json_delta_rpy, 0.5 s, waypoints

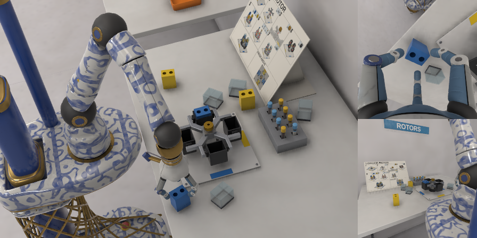R 292 -287 987, 0 0 -100, 95 31 0, 64, tips 0 -40 146, 34 20 146, -35 20 146. Base. Camera 187 -1286 2358, 10 68 -73, 96 -26 -11

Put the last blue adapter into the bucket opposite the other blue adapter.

{"arm": {"position": {"x": -0.3, "y": -0.7, "z": -18.9}, "rotation": {"roll": 0.1, "pitch": 0.0, "yaw": -0.4}, "grip": 0.19, "thumb": {"thumb_x": 0.0, "thumb_y": 12.6, "thumb_z": -1.4}, "index": {"index_x": -13.3, "index_y": -7.4, "index_z": -1.9}, "middle": {"middle_x": 13.1, "middle_y": -7.5, "middle_z": -1.8}}, "base": {"forward": 0.1, "left": 0.3, "turn_left": 0.0}}
